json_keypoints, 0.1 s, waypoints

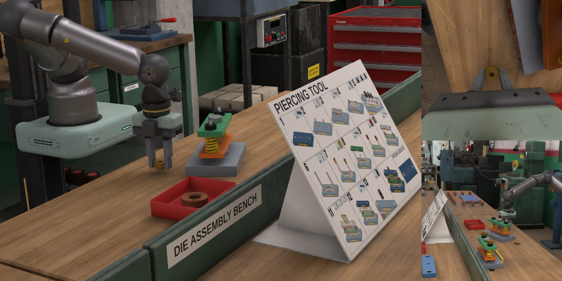R 517 -215 25, 0 0 -100, 99 13 0, 32. Base. Camera 1495 -1476 552, -53 80 -29, 84 54 -5
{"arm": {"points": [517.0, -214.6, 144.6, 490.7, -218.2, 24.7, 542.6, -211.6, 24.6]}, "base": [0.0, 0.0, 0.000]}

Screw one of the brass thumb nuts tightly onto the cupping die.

{"arm": {"points": [533.2, -203.9, 187.1, 515.2, -212.9, 67.2, 551.0, -195.3, 67.1]}, "base": [-0.1, 0.4, 0.000]}
